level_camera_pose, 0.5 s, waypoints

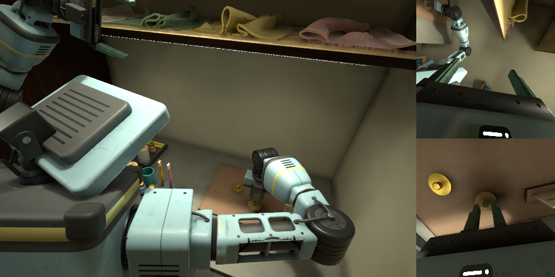R 211 683 575, 0 100 0, 93 -1 -36, 26. L -189 87 557, 92 32 -21, 31 -95 -4, 110. Base. Camera 734, 2 57 82, 100 -3 0
R553671394500600500593499464026 L453522389592532479531405496110 B500500500

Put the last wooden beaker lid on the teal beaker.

R553675394500600500593500464026
